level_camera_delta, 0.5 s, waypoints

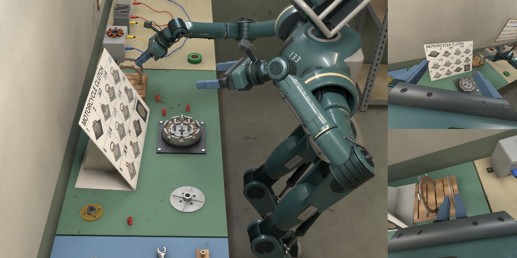R -180 1131 1790, -71 71 -2, -1 1 100, 12. L 71 820 1236, -83 38 42, 48 8 87, 110. Base. Camera 1236, 2 63 77, 100 -3 0

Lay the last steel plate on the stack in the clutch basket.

R500499500500500500488
